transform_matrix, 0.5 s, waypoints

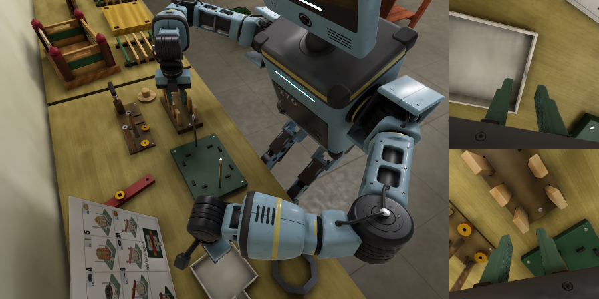R 438 -274 964, 0 0 -100, -88 47 0, 32. L 596 208 884, -1 -1 -100, 9 -100 1, 30. Base. Camera 687 383 1566, -36 -50 -79, -83 55 3
right matrix: -0.475 -0.880 0.002 0.438 -0.880 0.475 -0.003 -0.274 0.002 -0.003 -1.000 0.964; gripper: 0.032
left matrix: 0.996 0.086 -0.006 0.596 0.086 -0.996 -0.008 0.208 -0.007 0.007 -1.000 0.884; gripper: 0.030
base: 0.000 0.000 0.000

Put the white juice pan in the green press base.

right matrix: -0.150 -0.989 0.002 0.439 -0.989 0.150 -0.003 -0.277 0.002 -0.003 -1.000 0.958
left matrix: 0.996 0.085 -0.002 0.596 0.085 -0.996 -0.007 0.207 -0.003 0.007 -1.000 0.883
